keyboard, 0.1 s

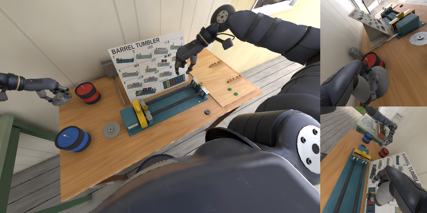R 108 346 405, 0 100 0, -99 0 -16, 17, tips 15 24 125, 16 69 126, 7 43 74, -9 40 66, -21 39 59. L -503 444 324, 0 100 0, -76 0 -65, 10, tips 17 -29 107, 18 -63 108, 7 -45 63, -10 -42 56, -22 -41 51. Base. Camera 1387, 0 85 52, 100 0 0

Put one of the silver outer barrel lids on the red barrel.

L> d12 r10 w12 x10
